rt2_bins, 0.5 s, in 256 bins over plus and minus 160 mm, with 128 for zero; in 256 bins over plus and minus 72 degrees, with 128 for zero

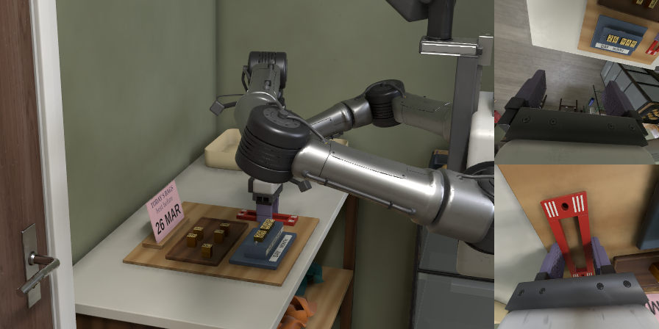R 559 -339 24, 0 0 -100, 2 100 0, 45. L 479 3 297, 0 0 -100, 0 -100 0, 94. Camera 91 1529 815, 25 -91 -32, -96 -27 1

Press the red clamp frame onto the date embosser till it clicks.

0 127 130 167 128 128 127 160 128 128 128 128 128 128 0
